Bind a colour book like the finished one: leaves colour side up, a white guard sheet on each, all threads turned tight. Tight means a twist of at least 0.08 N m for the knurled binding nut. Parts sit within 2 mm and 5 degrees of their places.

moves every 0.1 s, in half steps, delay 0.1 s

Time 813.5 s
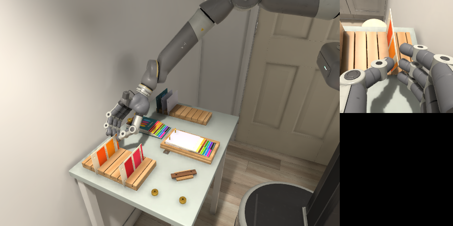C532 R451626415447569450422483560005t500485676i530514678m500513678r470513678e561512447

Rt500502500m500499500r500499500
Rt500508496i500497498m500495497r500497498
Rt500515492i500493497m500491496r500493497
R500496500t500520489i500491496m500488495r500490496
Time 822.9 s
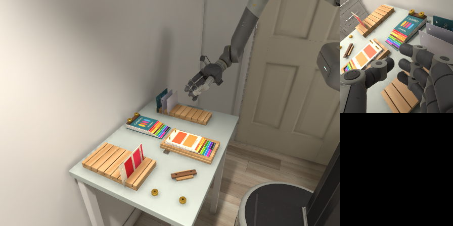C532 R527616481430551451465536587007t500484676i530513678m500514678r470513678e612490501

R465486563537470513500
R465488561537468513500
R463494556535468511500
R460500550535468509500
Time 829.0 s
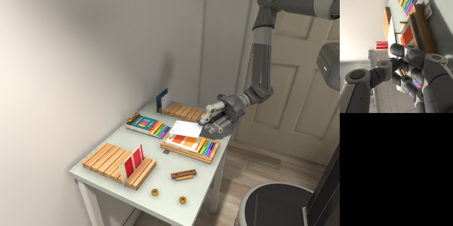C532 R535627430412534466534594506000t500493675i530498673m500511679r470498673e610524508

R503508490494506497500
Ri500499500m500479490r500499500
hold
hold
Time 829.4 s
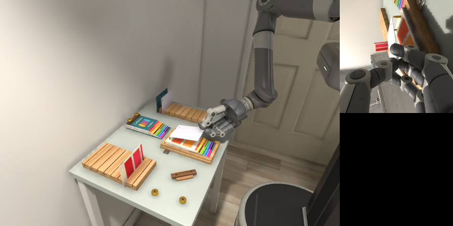C532 R536629428412535469536593500000t500493675i530497673m500511679r470497673e610526508

R490502505
R483502510500502500500
R483504510
R487508507502502500500
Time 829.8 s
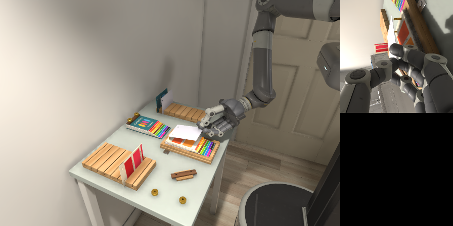C532 R533629429411535469536593500000t500493675i530497673m500511679r470497673e608526507

R490510505
R494512503
R500512500
R502510500
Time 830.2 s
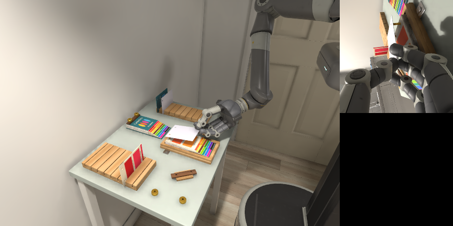C532 R531631430411535470536593501000t500493675i530497673m500511679r470497673e607527507

R500506500498500496500m500478490r500499500
R498502498495500492500
R496500498495500490500
R496500500497500492500
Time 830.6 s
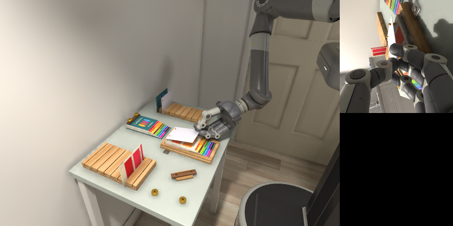C532 R531633430412537469539592499000t500493675i530497673m500511679r470496673e607527506

R498502500497500494500
R498500500498500496500
R500500500
hold
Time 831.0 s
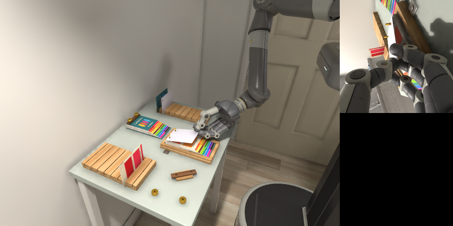C532 R531633430414540469543590497000t500493675i530497673m500511679r470496673e605524505

hold
R500500500
Rt500510496m500482493
Rt500503499m500494498
Rt500499500i500501500m500501500r500501500
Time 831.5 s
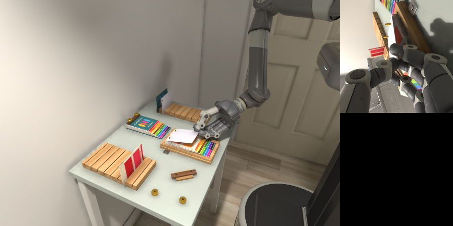C532 R531633430414540468543590497000t500493675i530497673m500511679r470496673e605524505

Rt500498499i500502500m500502499r500503500
Rt500497499i500504500m500503499r500504500
Rt500496499i500505500m500504499r500505500
Rt500493501i500511503m500504500r500511503
Ri500511504m500504500r500512504
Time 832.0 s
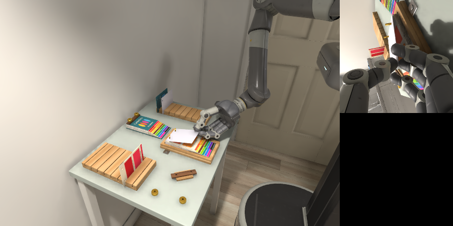C532 R531633430414540468543590497001t500490674i530500673m500514678r470499673e605524505

Ri500510504r500511504
Ri500506502m500500499
Ri500504501m500498499r500504501
R508500495m500498500
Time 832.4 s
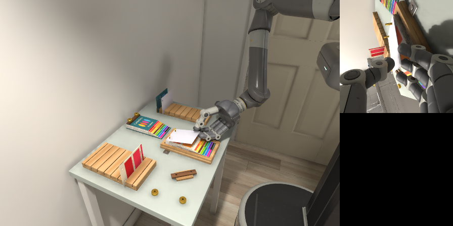C532 R531633430414540468543590497010t500485675i530511677m500518678r470512677e605524505

R517500490m500498500
R527498488m500498500
R533496487m500498500e515512509
R529490489e517506511
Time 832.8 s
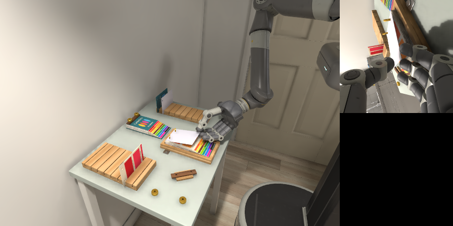C532 R535633428414540468543590497008t500484675i530514678m500515678r470514678e607525506

R521482492
R499478492508492503500
R479478490516482505500
R461482485525474508500
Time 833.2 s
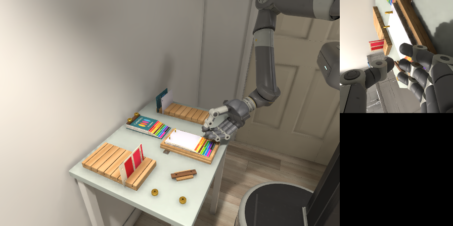C532 R538629425415541467542591503007t500484675i530514678m500514678r470514678e605520505

R450486484531468511500
R448490482533466513500
R448490482533466515500e461460465
R448492482533466515500e463466463
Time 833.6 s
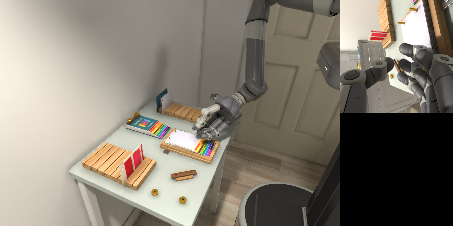C532 R527626422421542457530590533007t500484675i530514678m500514678r470514678e595510497

R450494482536468517500e462468461
R450494480536468517500
R450492480534468517500
R450492482534468517500
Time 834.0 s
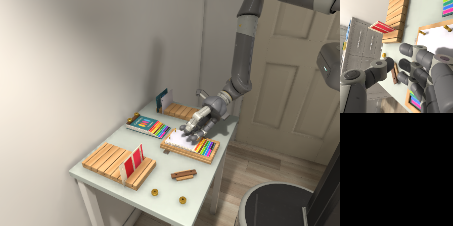C532 R516625417427545449506579561007t500484675i530514678m500514678r470514678e587504488

R452492482534468517500
R452492480534470517500
R452492480534470519500
R452492480534470519500
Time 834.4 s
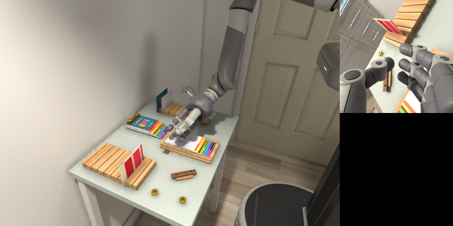C532 R505623413434550444480560577007t500484675i530514678m500514678r470514678e580499478

R452490480534470519500e476484460
R452490480534470519500e478484460
R452490480536470519500e478484456
R452490478536470519500
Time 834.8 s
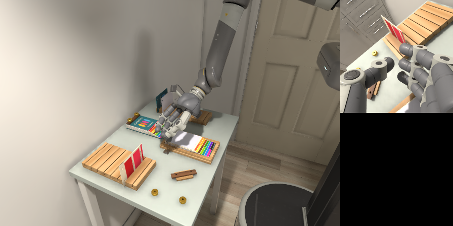C532 R496622409439554442456538582007t500484675i530514678m500514678r470514678e576496472

R450488478536470517500
R450490478536470517500
R452490478536472517500
R456492480531476515500
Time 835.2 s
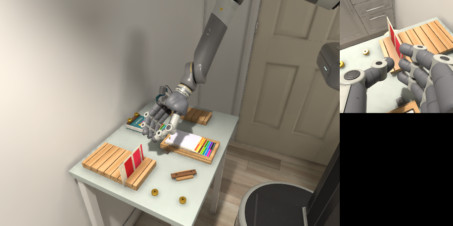C532 R483620404445563445432504573007t500484675i530514678m500514678r470514678e570492459

R462494483527478514500
R473500488521484510500
R479506492515490507500
R490506495508496503500
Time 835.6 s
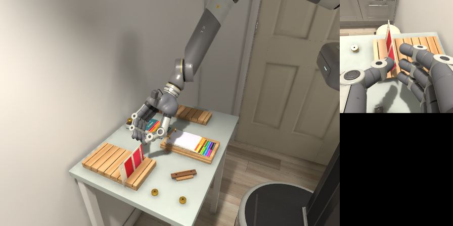C532 R476619400447567449423486562007t500484675i530514678m500514678r470514678e568492453

hold
hold
hold
R500510500
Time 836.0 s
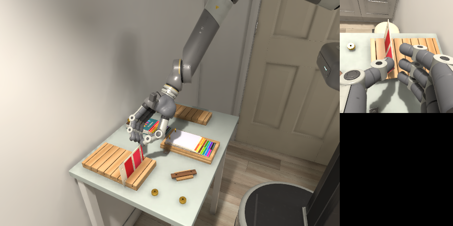C532 R475620400447568450422483560007t500484675i530514678m500514678r470514678e567492451

R502520500
R502522500
R502518500
R506514497
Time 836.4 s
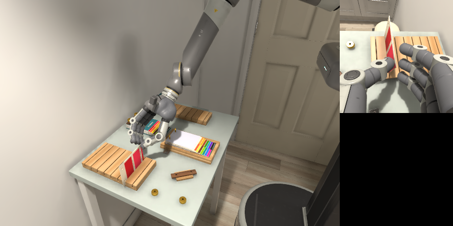C532 R475624400447568450422483560007t500484675i530514678m500514678r470514678e566496452

R508510497
R506506497
R502502500
hold
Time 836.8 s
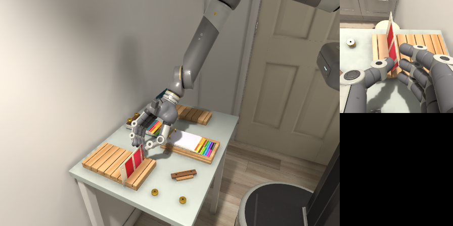C532 R477626399447568450422483560007t500484675i530514678m500514678r470514678e566497452

hold
Rt500504500i500496500m500495500r500496500
hold
Rt500504500i500496500m500495500r500496500
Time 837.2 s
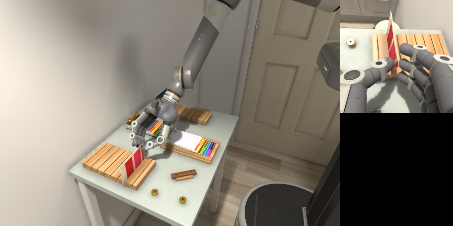C532 R477626399447568450422483560004t500485676i530512678m500512678r470512678e566497452

Rt500504500i500496500m500495500r500496500
Rt500503499i500499500m500498499r500499500
Rt500510495i500496498m500494497r500496498
R500498500t500517491i500492496m500490495r500492496
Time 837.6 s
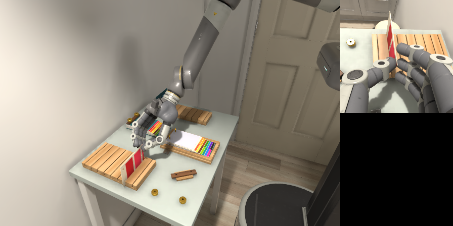C532 R477626399447568450422483560000t500488676i530509678m500510678r470509678e566497452

R500492500t500519490i500492496m500489495r500492496
R500482500i500493497m500487494r500493497
R500470500t500515492m500485494
R500458500t500514493m500484494
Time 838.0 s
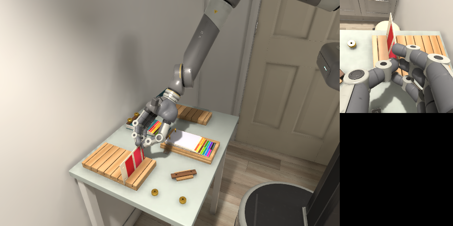C532 R476622399447568450422483560000t500493673i530500674m500512678r470500674e567494452

R502446500m500483494
R506452503494504499500
R519476510483510493500m500483493
R532500519473518490500i500499500r500499500
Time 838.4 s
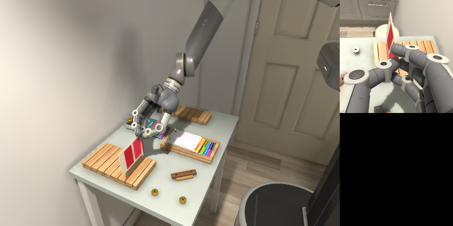C532 R478613400446567449424488564000t500493674i530499673m500512678r470499673e571486453

R540512525465524487500
R549518528460528483500
R551520528460530481500
R550520526462532481500e521528560
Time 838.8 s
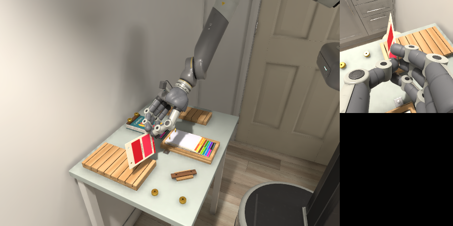C532 R488616406442558443440516578000t500493674i530498673m500512678r470498673e574490465

R550520526462532481500m500482493e523530560
R551518528462530481500
R550516526460530481500
R552516523462530481500
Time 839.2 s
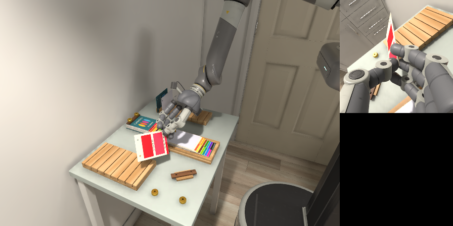C532 R499620412436550442464547581000t500493674i530498673m500512678r470498673e580497477

R552516523462532481500
R552514523462532481500
R552512521462532481500
R552510521462532483500
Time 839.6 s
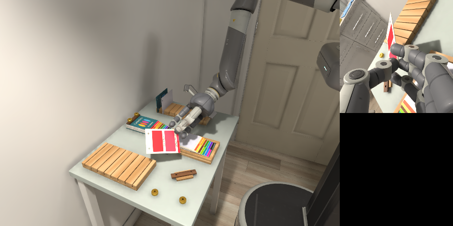C532 R511623417428544446492572569000t500493674i530498673m500512678r470498673e586503487

R554512521462532483500
R554510521462532483500t500514493m500481492e545540550
R554508519463532485500
R554508519463534487500
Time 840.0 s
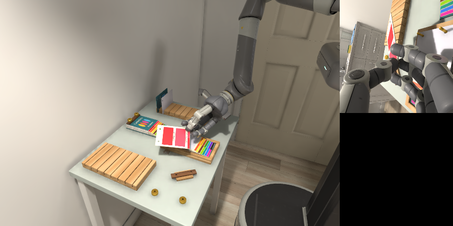C532 R523625422421538453517588544000t500493674i530498673m500512678r470498673e596511498

R554510517463534487500
R550510516465532487500
R543510514469530491500
R535510511475524494500
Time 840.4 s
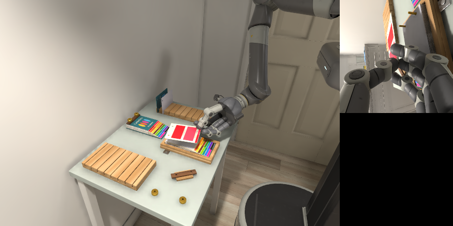C532 R533626425414535463531594516000t500493674i530498673m500512678r470498673e603519504

R525514506482518496500
R514512503490510497500e523530512
R506506501e513516509
Re504502502
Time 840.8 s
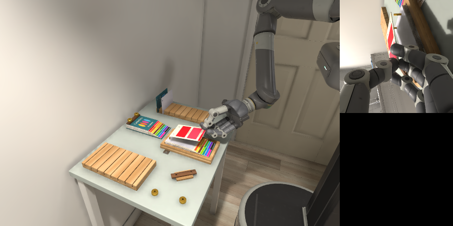C532 R537629427411534469535594501000t500493674i530498673m500512678r470498673e611528508

R498500500500500500500
hold
Rt500513494m500480491
R496500502
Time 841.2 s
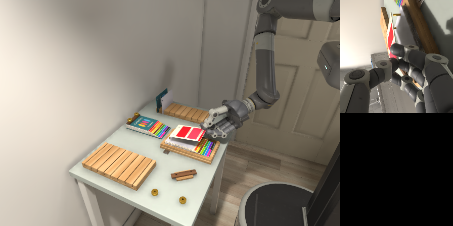C532 R537629427411534469535594501000t500493674i530498673m500512678r470498673e611528508

R488502505500502500500
R483506508502502500500
R483508508502502500500
R488508505
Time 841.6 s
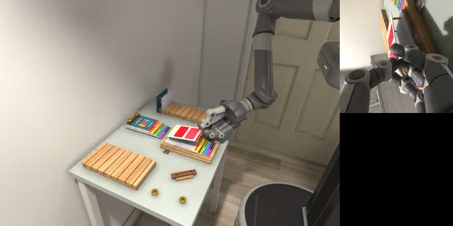C532 R534630428411534470535594502000t500493674i530498673m500511678r470498673e610528508

R494510503
R498512502
R500512500
R500508498500500498500
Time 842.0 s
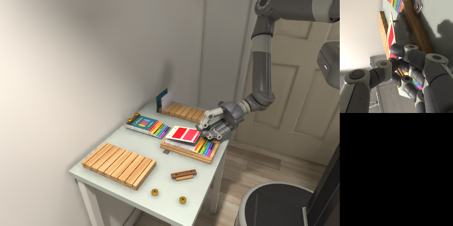C532 R533632429411534470535594502000t500493674i530498673m500511678r470498673e609530507

R500502498497500494500
R498500500497500490500
R498500500495500490500
R498500498495500492500
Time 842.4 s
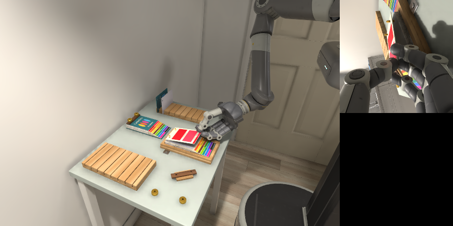C532 R533633428413538469540591499000t500493674i530498673m500511678r470498673e606527506

R498498500
R498498500500500498500
Ri500499500m500479490r500499500
hold
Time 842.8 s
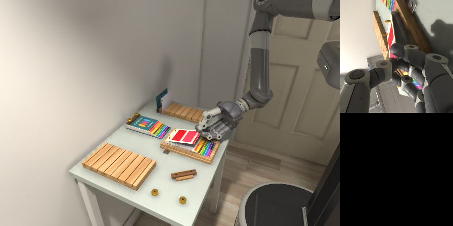C532 R532633428414540469542591498000t500493674i530498673m500511678r470498673e606525506

hold
Rt500507497m500489496
Rt500501500i500501500m500500501r500501500
Rt500496501i500502500m500505501r500502500
Rt500495500i500504500m500505500r500504500
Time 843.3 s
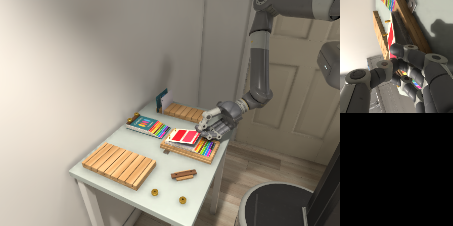C532 R532633429414540469542591498000t500494674i530498673m500510679r470498673e606525506

Rt500494500i500505500m500505499r500505500
Rt500495500m500505500
Ri500504501m500503500r500504501
Ri500503501r500503501
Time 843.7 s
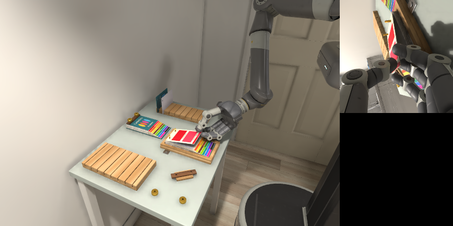C532 R532633429414540469542591498004t500488674i530502673m500516678r470502673e606525506

R506500497
R513500493
R523500488t500499500i500502501m500499500r500503501
R529500487t500498501i500504502m500498500r500504502
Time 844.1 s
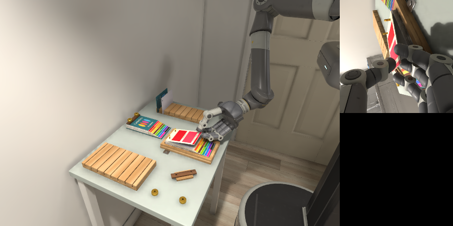C532 R535633427414540469542591498006t500487674i530505674m500517678r470505674e606526506

R531494487i500506502r500506502
R527486490t500498501i500506502m500498500r500506502e517498511
R516480503504496504500t500498501i500505502r500505502
R502478522511488509500i500504502
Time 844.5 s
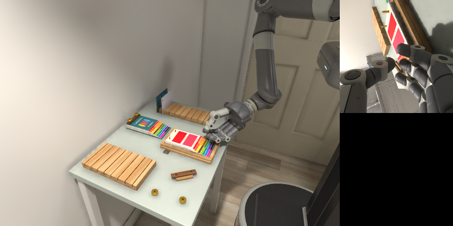C532 R541631425414540469542591499006t500486675i530510676m500515678r470511676e609526508

R490480543519480512500r500502502
R481484562530474517500r500502501
R478486572534472519500t500499500
R478488574536472519500
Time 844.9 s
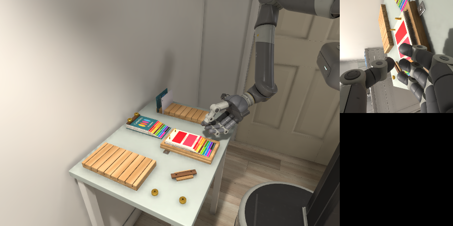C532 R538627436415537462530593522006t500485676i530513678m500514678r470514678e612514508

R477486576538472517500
R477486576539472515500i500501500e507450493
R475486577539472515500e501454490
R475484577539472515500e499458488
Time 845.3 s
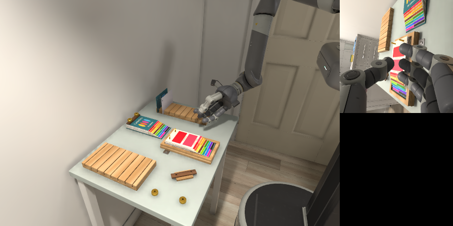C532 R533624452419538455511584552007t500484676i530514678m500514678r470514678e612503506

R472482575539474515500e497458486
R472482575539474513500
R472482573541474512500
R470482573541474512500
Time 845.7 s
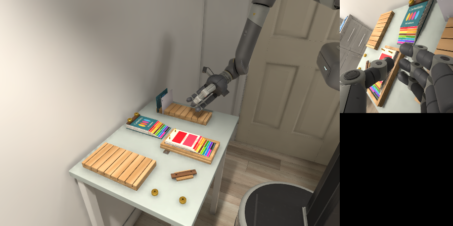C532 R528620469425545451490564576007t500484676i530514678m500514678r470514678e611495503

R468482571539474513500
R468482569539472513500
R468482569539472513500
R466482565539470513500
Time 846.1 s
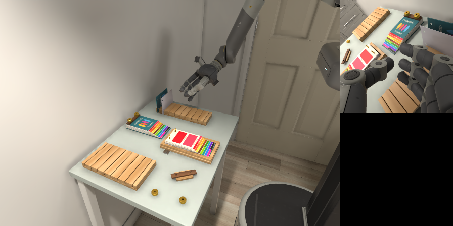C532 R522617483430552451470540586007t500484676i530514678m500514678r470514678e609492500

R465484563537470513500
R463486561537468513500
R463490557537466511500
R460494552535466511500
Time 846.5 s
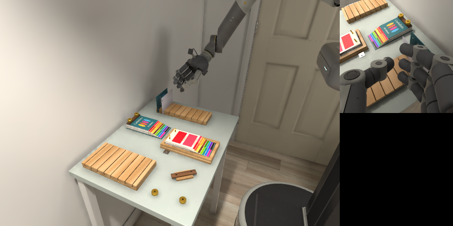C532 R514614498436560451446511584007t500484676i530514678m500514678r470514678e605492498

R462504544531468511500
R467514537527470510500
R476524526519476506500
R485532513512486503500
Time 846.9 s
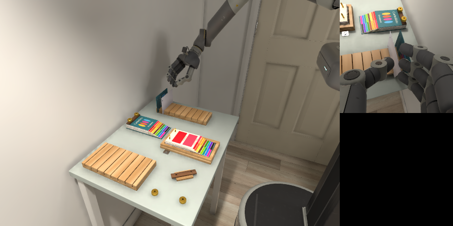C532 R506615508445567451425486565007t500484676i530514678m500514678r470514678e598501497

R492528505506494501500
R498512502
hold
hold
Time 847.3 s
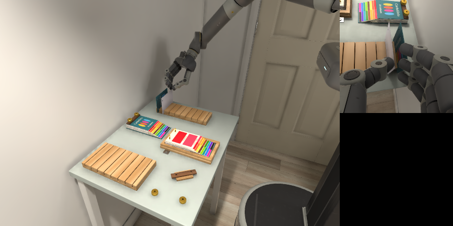C532 R504620510447569450422483560007t500484676i530514678m500514678r470514678e596505497

R500500500
R500506500
R500514500
R500520500
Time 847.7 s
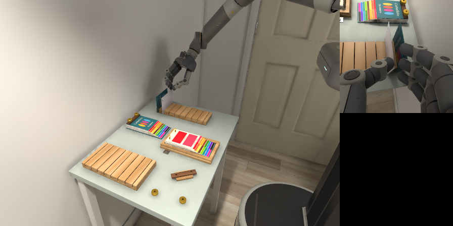C532 R505620510446569451422483561007t500484676i530514678m500514678r470514678e596505497

R500520498
R504518498
R508512497
R508508497
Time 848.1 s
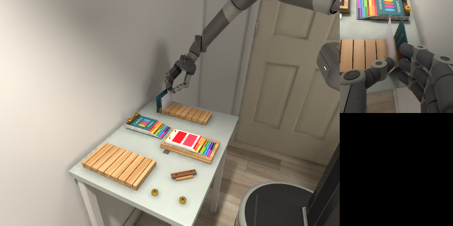C532 R505625509446569451422483561007t500484676i530514678m500514678r470514678e596509498

R504504498
hold
hold
hold
Rt500504500i500496500m500495500r500495500
